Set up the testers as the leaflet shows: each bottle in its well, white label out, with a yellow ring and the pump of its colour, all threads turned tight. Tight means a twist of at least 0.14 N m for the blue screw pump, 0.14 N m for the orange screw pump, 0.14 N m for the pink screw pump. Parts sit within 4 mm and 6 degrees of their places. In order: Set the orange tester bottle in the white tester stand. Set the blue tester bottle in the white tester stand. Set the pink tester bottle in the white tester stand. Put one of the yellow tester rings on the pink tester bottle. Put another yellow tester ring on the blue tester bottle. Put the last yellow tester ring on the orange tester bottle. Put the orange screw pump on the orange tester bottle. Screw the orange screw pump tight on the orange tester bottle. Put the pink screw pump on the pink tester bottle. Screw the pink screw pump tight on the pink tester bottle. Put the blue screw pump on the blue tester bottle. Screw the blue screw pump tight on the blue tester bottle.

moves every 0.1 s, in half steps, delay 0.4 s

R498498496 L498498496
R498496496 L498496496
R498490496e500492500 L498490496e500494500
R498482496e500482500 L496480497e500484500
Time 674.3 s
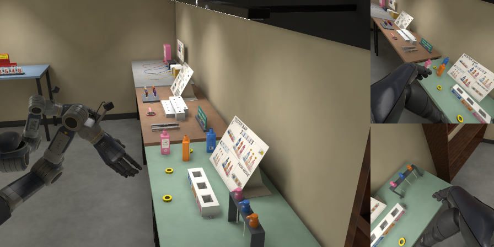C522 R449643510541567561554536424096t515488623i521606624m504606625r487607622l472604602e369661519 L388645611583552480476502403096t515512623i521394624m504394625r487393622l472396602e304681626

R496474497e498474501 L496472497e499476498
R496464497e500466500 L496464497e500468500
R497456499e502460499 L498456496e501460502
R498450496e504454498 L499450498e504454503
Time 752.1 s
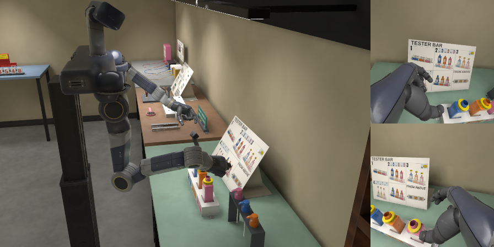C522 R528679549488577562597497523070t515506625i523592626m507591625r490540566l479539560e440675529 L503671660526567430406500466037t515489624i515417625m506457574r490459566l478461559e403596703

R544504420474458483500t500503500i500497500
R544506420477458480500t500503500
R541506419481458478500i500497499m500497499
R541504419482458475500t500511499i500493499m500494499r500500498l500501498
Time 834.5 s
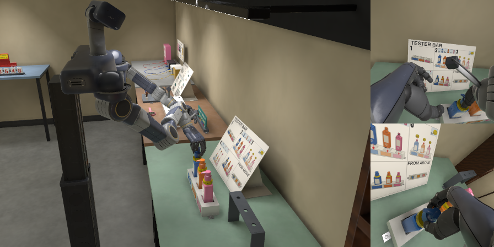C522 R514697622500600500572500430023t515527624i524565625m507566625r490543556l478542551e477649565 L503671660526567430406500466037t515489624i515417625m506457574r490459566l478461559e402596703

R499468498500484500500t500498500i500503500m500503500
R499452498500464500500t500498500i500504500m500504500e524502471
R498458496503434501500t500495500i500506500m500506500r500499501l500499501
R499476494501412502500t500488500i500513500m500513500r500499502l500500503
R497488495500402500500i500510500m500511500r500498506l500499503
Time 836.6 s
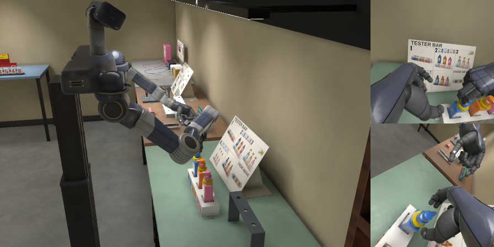C522 R514688622500600499460501592053t515513624i524581625m506581626r490540566l479539560e497643529 L503671660526567430406500466037t515489624i515417625m506457574r490459566l478461559e402596703

hold
R497498495
hold
R498502496t500504500i500497500m500496500
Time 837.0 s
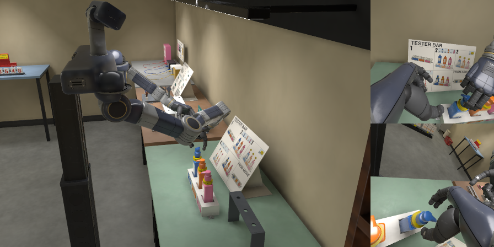C522 R514688623500600500413500549053t515513624i524581625m506581626r490540566l479539560e499633548 L503671660526567430406500466037t515489624i515417625m506457574r490459566l478461559e402596703

R496516497497500499500t500512500i500488500m500488500
R496532497496500497500t500512500i500488500m500487500
R496538497t500511500i500488500m500487500
R498536496t500505500i500495500m500494499
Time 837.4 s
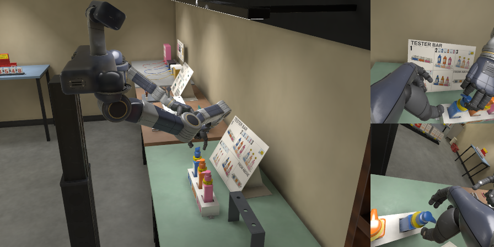C522 R514688622499600501410499544053t515513624i524581625m506581626r490540566l479539560e499632550 L503671660526567430406500466037t515489624i515417625m506457574r490459566l478461559e402596703

R498522496t500499500i500496500m500499499
R497508495500502500500t501513496i499493498m500493497r500500499l500500499e502496499
R500502496500524500500t503530489i498486495m499485494r500500497l500500497
R500500496499552498500t505541481i497481492m499480491
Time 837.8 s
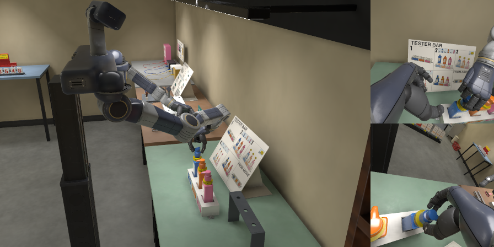C522 R514694622500600499410501544029t515524624i524568625m506568626r490540566l479539560e498633551 L503671660526567430406500466037t515489624i515417625m506457574r490459566l478461559e402596703

R497500495501576497500t505539482i497481493r500500497
R497500495501592497500i497479492m499479491r500500497l501501498
R497500495502598499500t505537484i497480493m499480492l501501498e477548414
R496502497502598499500t505533486i496482494m499482493r500500497l501501498
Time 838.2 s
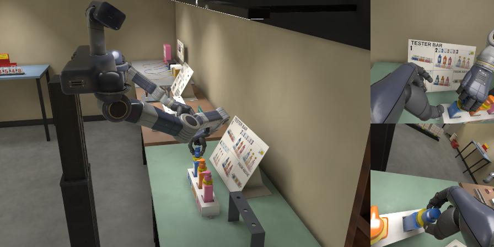C522 R514697622500600499414501551025t514526624i524566625m506566625r490540565l479539559e498634549 L503671660526567430406500466037t515489624i515417625m506457574r490459566l478461559e402596703

R496500497500594500500t504527490i496486496m499485495r500500497l500500498
R497500499500590500500t504524492i497488496m499487495l500500498
R497502499501590497500t503521494i498488497m500488496r500501497l500500498
R496500497501590497500t502519494i499489497m501489496l500501498
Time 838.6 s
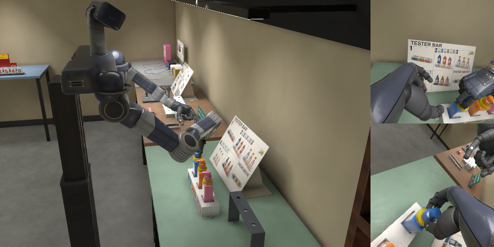C522 R514697622501600499462501593023t514528624i525565625m506566625r490540561l479540556e495646529 L503671660526567430406500466037t515489624i515417625m506457574r490459566l478461559e402596703

R496500497499594498500t501518495i499490497m501491497
R497502499499598498500t501517495r499501499l500501499
R497502499499600498500t501520494i498489497m499490496l500501499e481512564
R497502499499602498500t502523493i498489497m499489496r500501499
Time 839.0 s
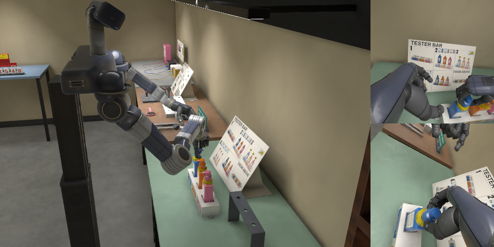C522 R514697622500600499530500595024t516527624i524566625m505565625r490540558l479540553e487654522 L503671660526567430406500466037t515489624i515417625m506457574r490459566l478461559e402596703

R499500498499602498500t503527491i497487496m499487495r500502499
R499500498499602498500i497486496e497476597
R499500498497602499500
R498500496497602499500
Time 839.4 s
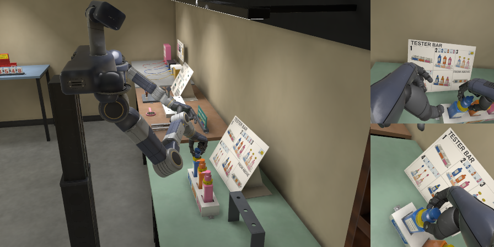C522 R513697622500600500586500551024t515526624i524565625m506565625r490542557l478542551e480660531 L503671660526567430406500466037t515489624i515417625m506457574r490459566l478461559e402596703

R496500497499594498500
R496500497500574500500t503525492i499488496m500488496
R496500497500550500500t503523492m500489496
R496500497498524501500
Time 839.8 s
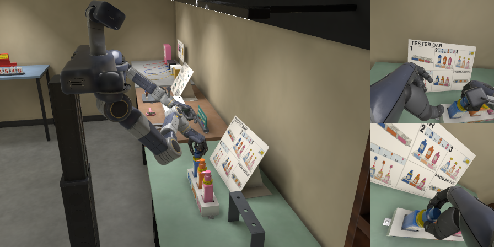C522 R514697623500600500597500477024t515526624i523565625m505565625r490543556l478542551e479656550 L503671660526567430406500466037t515489624i515417625m506457574r490459566l478461559e402596703

Rt503521493i498490497m500490496
R498500496500500500500
Rt502522493i498489496m500489496
Rt501514497i499493498m500493498
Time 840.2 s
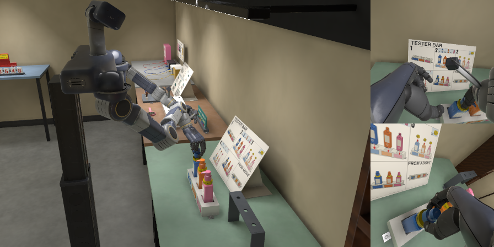C522 R513697623501600500570499428024t515527624i524565625m505565625r490543556l478542551e476649566 L503671660526567430406500466037t515489624i515417625m506457574r490459566l478461559e402596703

Rt500502500i500499500m500499500
R499490498500494500500t500499500i500501500m500501500
R497466499500482500500t500498500i500503500m500503500
R499450498500462500500t500497500i500503500m500504500e523506469
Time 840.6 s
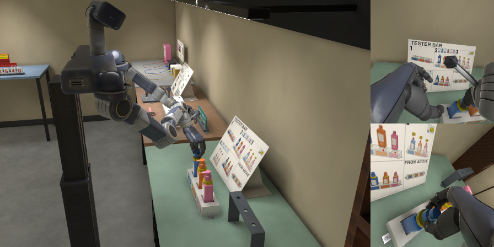C522 R513697622500600499568499426024t515527624i524565625m505565625r490543556l478542551e476648567 L503671660526567430406500466037t515489624i515417625m506457574r490459566l478461559e402596703

R500460496500432500500t500495500i500506500m500507500r500499501l500499501e529518440
R498478492500408500500t500489500i500512500m500513500r500499502l500500503e524530418
R497490493501400502500i499511500r500498506l500499504e517532408
R497498495501396502500m501506500r500499504l501498506e513528405
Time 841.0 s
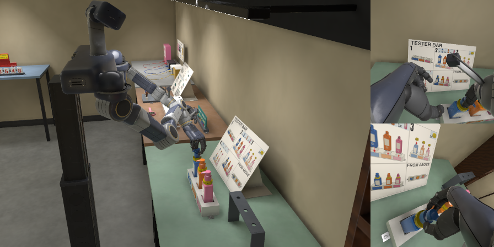C522 R513692623500600499575499434029t515524624i525568625m505568626r490543556l478542551e476649565 L503671660526567430406500466037t515489624i515417625m506457574r490459566l478461559e402596703

R499500498500396500500r500499507
R497500499500396500500r500499505l500499502
R497500499500396500500r500499503l500500502e511500424
R499498498500396500500r500500502
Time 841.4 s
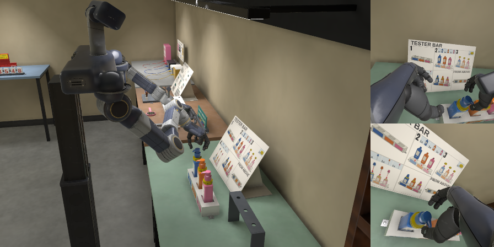C522 R514688622500600500600500496051t515514624i524580625m505580626r490541560l478541554e482654549 L503671660526567430406500466037t515489624i515417625m506457574r490459566l478461559e402596703

R501498497501398502500r500500501
R501498497501400502500l501499501
R501498497501404502500
R501498497501406502500
